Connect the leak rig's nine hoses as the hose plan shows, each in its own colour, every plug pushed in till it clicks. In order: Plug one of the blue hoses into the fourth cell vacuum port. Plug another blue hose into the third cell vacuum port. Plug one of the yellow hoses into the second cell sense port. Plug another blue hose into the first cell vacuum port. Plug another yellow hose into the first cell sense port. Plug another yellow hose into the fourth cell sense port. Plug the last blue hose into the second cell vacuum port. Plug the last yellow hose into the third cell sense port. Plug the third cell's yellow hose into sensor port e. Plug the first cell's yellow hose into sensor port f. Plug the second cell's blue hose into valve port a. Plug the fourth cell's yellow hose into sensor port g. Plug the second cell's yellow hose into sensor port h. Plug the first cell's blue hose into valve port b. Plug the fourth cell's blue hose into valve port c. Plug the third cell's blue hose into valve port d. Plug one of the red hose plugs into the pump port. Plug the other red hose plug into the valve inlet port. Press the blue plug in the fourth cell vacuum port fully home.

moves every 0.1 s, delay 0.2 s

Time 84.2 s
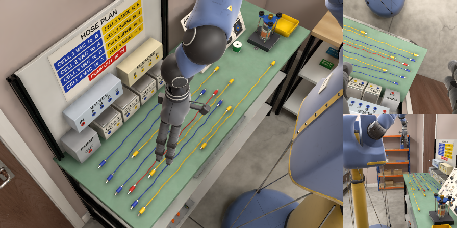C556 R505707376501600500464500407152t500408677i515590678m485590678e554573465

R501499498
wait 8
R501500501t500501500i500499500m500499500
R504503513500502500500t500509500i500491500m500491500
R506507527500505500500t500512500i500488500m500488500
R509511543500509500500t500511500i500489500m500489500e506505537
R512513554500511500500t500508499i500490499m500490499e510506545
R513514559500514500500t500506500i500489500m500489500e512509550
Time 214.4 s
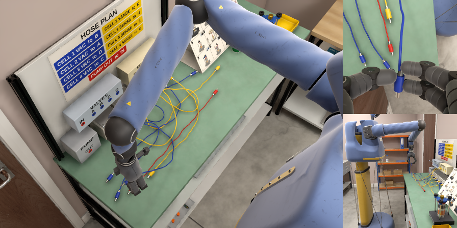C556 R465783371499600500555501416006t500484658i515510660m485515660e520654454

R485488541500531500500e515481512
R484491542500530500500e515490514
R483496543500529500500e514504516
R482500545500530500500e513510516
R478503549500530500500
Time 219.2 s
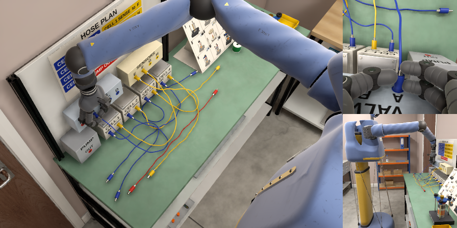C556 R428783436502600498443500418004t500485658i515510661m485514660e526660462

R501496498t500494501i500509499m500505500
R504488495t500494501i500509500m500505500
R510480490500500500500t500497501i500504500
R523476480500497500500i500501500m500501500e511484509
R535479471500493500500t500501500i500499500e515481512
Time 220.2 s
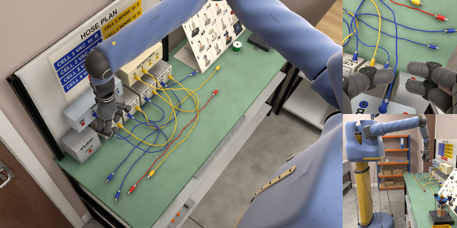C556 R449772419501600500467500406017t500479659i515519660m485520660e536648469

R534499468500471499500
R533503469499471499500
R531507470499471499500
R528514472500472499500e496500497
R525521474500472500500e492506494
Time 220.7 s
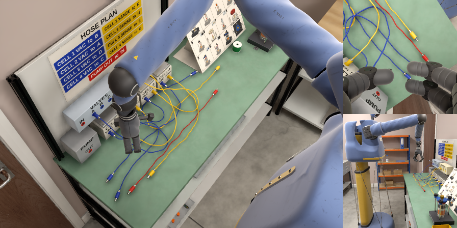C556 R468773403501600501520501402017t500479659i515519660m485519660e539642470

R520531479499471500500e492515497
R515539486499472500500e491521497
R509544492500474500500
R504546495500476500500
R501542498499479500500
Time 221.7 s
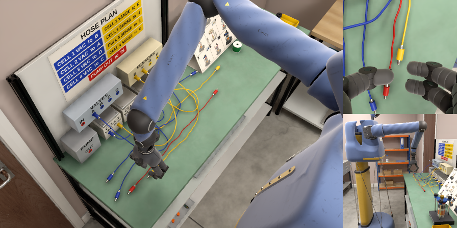C556 R480810392500600500587500450017t500479659i515519660m485519660e529660465

R500499499500500500500
hold
R501501500t500498500i500502500m500502500
R505510505
R509520510
R510525510500499500500
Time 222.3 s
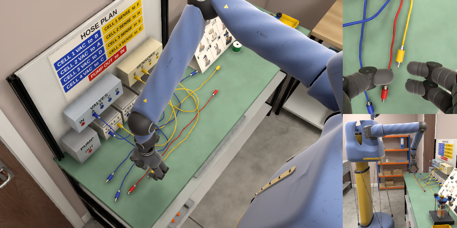C556 R480812392500600500587500451018t500479659i515520660m485520660e529662465

R508524507
R505520503e499515500
R504516500501499500500e498512499
R508508494501495500500e503515503
R514504489500491500500e509522508
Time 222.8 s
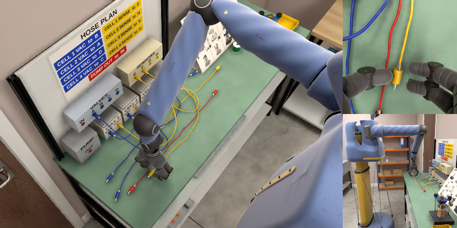C556 R484824397500600500588500452021t500478659i515521660m485521660e531671467

R511502491500493500500e507517506
R505504497e502510501
R500503498e500504500
hold
hold
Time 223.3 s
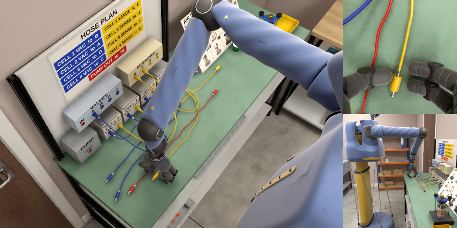C556 R488828394500600500592500461021t500478659i515521660m485521660e533678469

hold
R499501498
R499501497i500499501m500499501
hold
hold
Ri500500501m500500501
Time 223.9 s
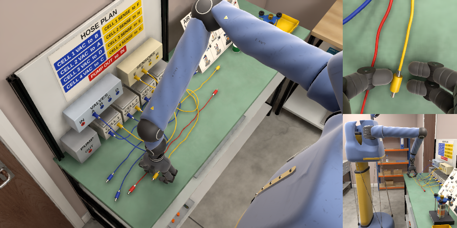C556 R488828394500600500592500461021t500478658i515521660m485521660e533678469

Rt500500501
Rt500504501i500496501m500496501
Rt500505500i500495500
Rm500495500
Rt500504500i500495500m500495500
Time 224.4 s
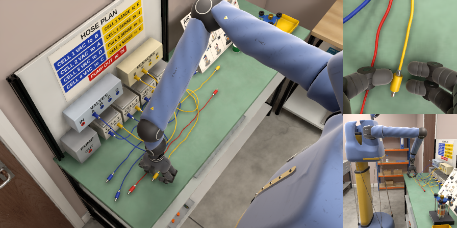C556 R488828394500600500592500461019t500478659i515520660m485520660e532678469

Ri500495500m500495500
Rt500498500i500495500m500495500
Ri500495500m500501500
Ri500495500
Ri500495500
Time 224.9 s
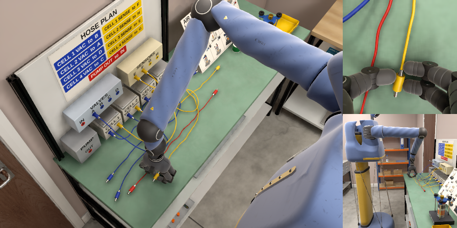C556 R488828394500600500592500461009t500483659i515514660m485515660e532678469

Ri500495500
Ri500495500
Rt500502500i500499500m500500501
Rt500504499i500498499m500498500
Rt500507498i500497498m500496499
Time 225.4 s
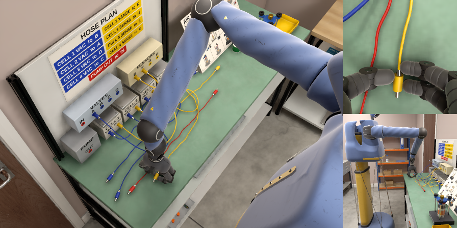C556 R488828394501600500592500460009t500480658i515509660m485515660e532678469

R500499499t500507497i500496497m500495498
R503489499i500495498
R508477500500502500500m500495498
R522468501500506500500
R537464503499511499500t500505498e523476520
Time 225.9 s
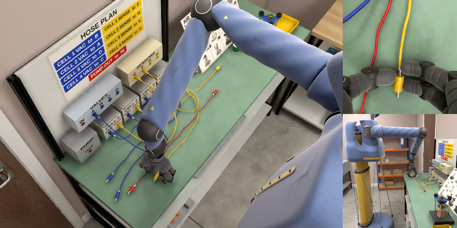C556 R488826394500600500592500460007t500483658i515510660m485515660e533677469

R548466505499515498500m500496499
R551469509499518497500m500496498
R547468517498521497500t500506497i500494497m500495498
R540463526497523497500e555476533
R531459534497524496500e560468532
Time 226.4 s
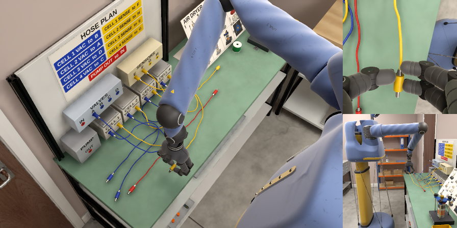C556 R508809397502600499581498441007t500483658i515510660m485515660e546665480

R521457540497526497500
R511458545497527497500
R505461549496527497500
R498466552496528498500e566482518
R493472556496528499500e558488512
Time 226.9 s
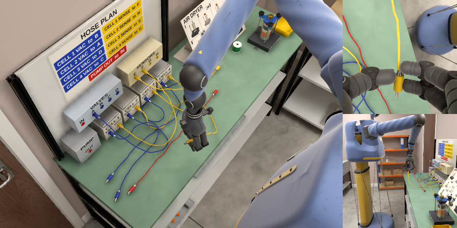C556 R523788416503600492546492412006t500483658i515509660m485514660e579650497

R488479557496527499500e550496510
R483484558497527499500e540501508
R480491558497527500500e531506506
R478495557497525500500e522508505
R476498556498523501500e515510504
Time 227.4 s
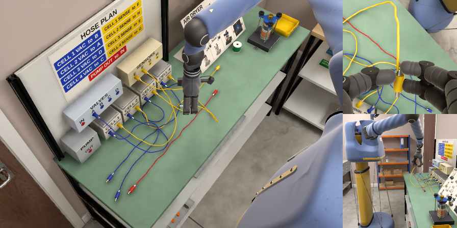C556 R518774447499599483496483401006t500483658i515509660m485514660e608645504

R474501555499522501500e507511503
R473504553499520502500e500513502
R471506550499518502500e493513501
R471509544499515502500e486514500
R472511537500511502500
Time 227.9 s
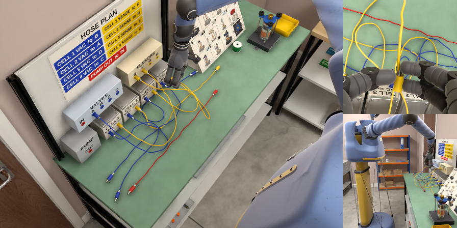C556 R505775478490597480456478413006t500483658i515509660m485514660e614650506

R475512528
R479512521
R483510514502500500500
R487507509
R493503503
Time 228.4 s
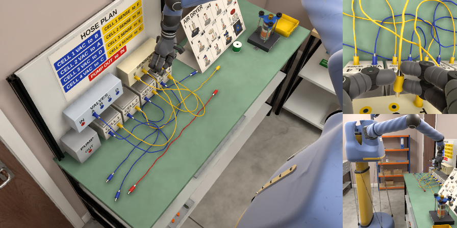C556 R490781498485597480442475422006t500483658i515509660m485514660e605656505

Rt500505498i500496498m500496498
hold
hold
hold
R497499500500501500500
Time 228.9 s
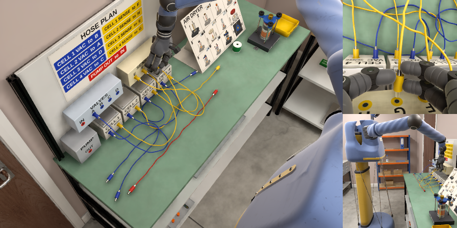C556 R487783500486597481442476422007t500483658i515510661m485514660e601657504

R494498502499501500500t500506497i500494497m500495498
R494498503t500507497
R496498502
R497498502
R496498501
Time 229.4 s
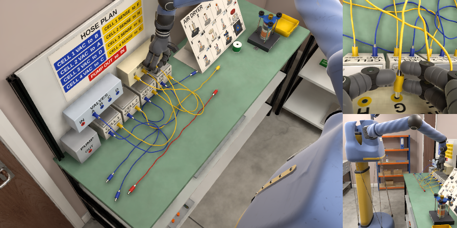C556 R485783502485597480441475423006t500483658i515510661m485514660e599658504

hold
Rt500507497i500493497m500493497
Rt500508496i500492496m500493496
Rt500509495i500491495m500492496
R499498500t500512494i500489494m500490495
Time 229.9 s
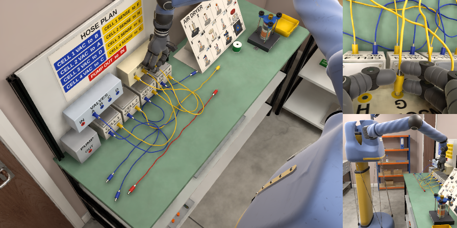C556 R484783503485597480441475423006t500483658i515510661m485515661e598658504

R498498501t500517490i500485491m500486492e493499498
R496498501500499500500t500518489m500485491
R494498502i500484490
R494498503
R494497504501499500500m500485492
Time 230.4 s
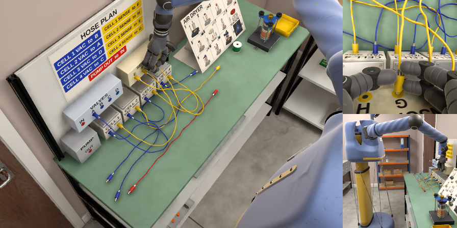C556 R483783503485597480442475422004t500484658i515509661m485514660e597657504

R493497504
R493497504
R495498502
hold
R496498501500500500500
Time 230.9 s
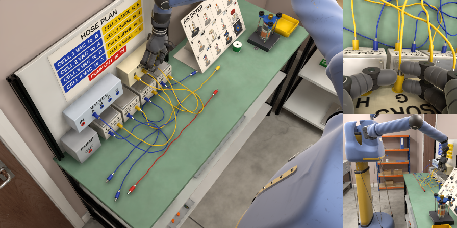C556 R482783504486597480443476422004t500485658i515509661m485514660e595657503

hold
Ri500484491
R497498500t500512493i500490494m500490494
R499498499t500502497i500501497m500498497
Rt500496500i500509499m500504499
R499496498t500495500i500510499m500505499
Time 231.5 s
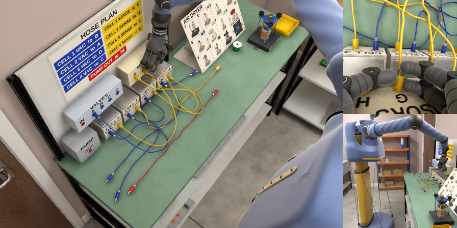C556 R482784504485597481444476421005t500484658i515510661m485514660e595657503

R503487494t500495501i500509500m500505500
R510478489i500504500
R523475480t500499501
R536477474i500499500m500500501e535487505
R549484482502501499500m500499500
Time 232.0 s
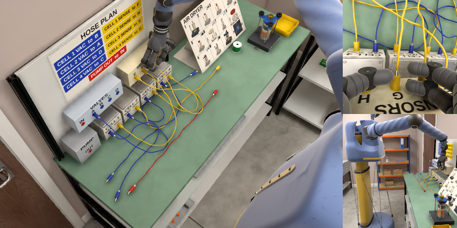C556 R485778502485597481443476421018t500479658i515520660m485520660e599655504

R555490498503501499500
R555496515503500499500
R553498528503500498500e543496501
R549499534504501498500
R547498536505501498500
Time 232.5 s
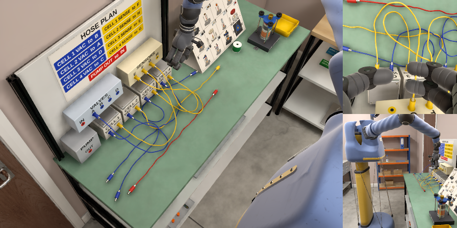C556 R512772501486598486442480421018t500479659i515519660m485519660e625650506

R547499535505501498500e536500498
R547499536505501498500e534500497
R547500536506501498500e533502496
R547505536506502498500e531506496
R543515534505502498500e526510497
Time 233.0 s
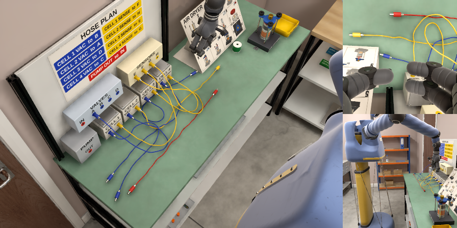C556 R538773522488599495440488421018t500479659i515519660m485519660e647649505

R539528530505501498500e517516499
R530539523505501498500e508519501
R519542515505501499500
R511540507e502528502
R507535503503500499500e501529502
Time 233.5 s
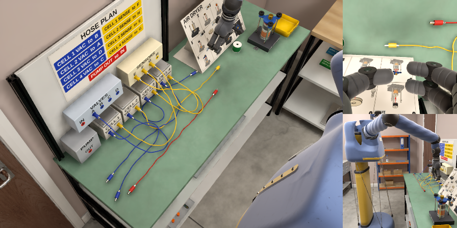C556 R558787539491600503438496421018t500479659i515519660m485519660e660654504

R504529502e500526502
R502520500e500523502
R501511499
R500503499
hold
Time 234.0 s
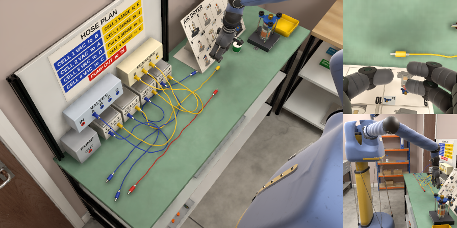C556 R561803541492600506438499421018t500479659i515519660m485519660e661667505

hold
R500498498
hold
R501505500501501500500
R503516503
R505526504
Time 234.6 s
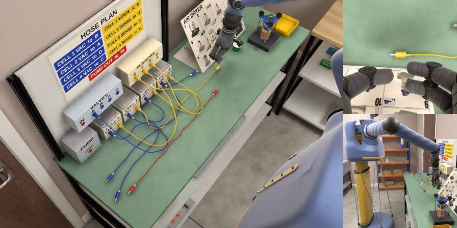C556 R561804541492599506438500421018t500479659i515519660m485519660e661668505

R506530506
R505529505
R504525503
R502520500
R501514499
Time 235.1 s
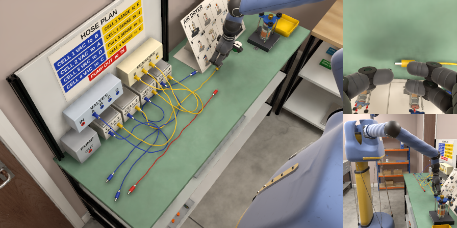C556 R563818544492599506438500422018t500479659i515519660m485519660e658675505

R503508497501501500500
R508503492501503500500
R512499489500504500500
R513498488500504500500
R510498490500503500500
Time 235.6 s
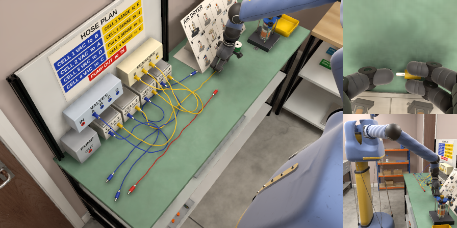C556 R566826544492599507436501423017t500479659i515519660m485519660e658679505

hold
R501499498
hold
hold
hold
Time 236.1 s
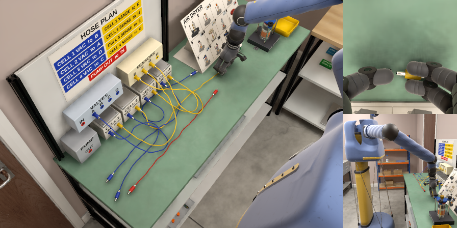C556 R569825540492599508433500426017t500479659i515519660m485519660e662679504

hold
R501497499m500501501
hold
hold
hold
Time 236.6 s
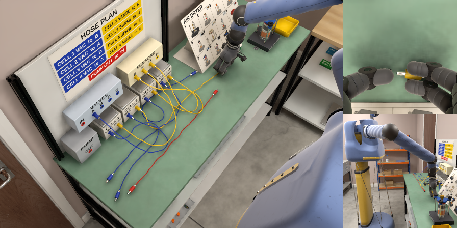C556 R570825540492599507433500426017t500479659i515519660m485519660e662679504

R500490498500502500500t500499500i500502501m500501500
R500483498500506500500
R499484499499515500500
R499489499499523499500i500501500
R499492499498527499500
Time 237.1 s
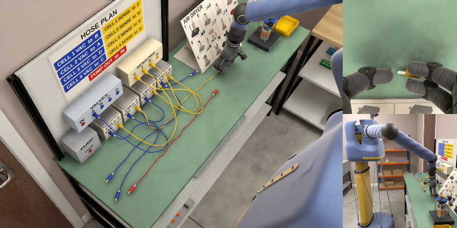C556 R570822540493599508430500429019t500478659i515520660m485520660e664678504

R498493499498527499500e491502502
R499493499498528499500e491501502
R499493498498528499500e491502502
R500493498498527499500
R499493498498527500500
